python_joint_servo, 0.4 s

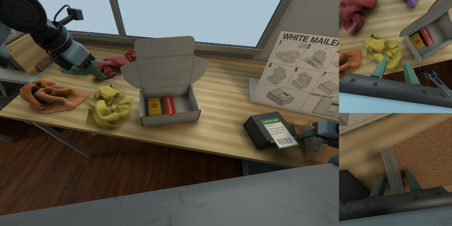R joints 88 106 -88 115 73 -51 47, 332 -586 806, 23 -12 -97, -50 -87 -1, 50. L joints 120 42 -79 98 87 -83 13, 578 177 1006, 26 -21 -94, -68 -73 -3, 44. Torso joints 389. Base. Camera 193 -10 1282, 58 -8 -81, -14 -99 0
right.servo_j([1.544, 1.849, -1.542, 2.012, 1.280, -0.892, 0.821])
right.gripper.move(0.050)
left.servo_j([2.102, 0.736, -1.381, 1.714, 1.527, -1.457, 0.223])
left.gripper.move(0.044)
torso.move(0.389)
base.move(0.000, 0.000, 0.000)

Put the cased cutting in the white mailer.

right.servo_j([1.540, 1.846, -1.545, 2.008, 1.281, -0.884, 0.812])
right.gripper.move(0.047)
